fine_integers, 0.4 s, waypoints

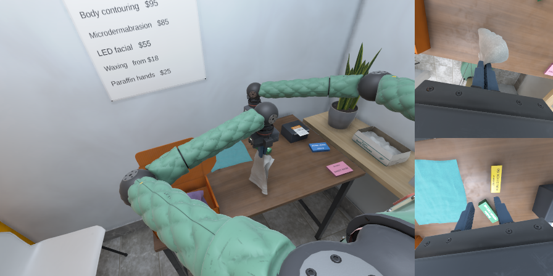R 924 -195 142, 0 0 -100, 4 -100 0, 42. L 600 -30 235, 0 0 -100, -9 -100 0, 3. Base. Camera 100 354 856, 74 -22 -64, -38 -92 -12
92423,-19545,14175,-31371,-558,-2,4183,59970,-2992,23481,-31380,1474,-30,309,0,0,0

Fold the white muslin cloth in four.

92406,-19552,14171,-31374,-559,2,4182,60774,2322,24769,-31385,1289,43,0,-2,14,1
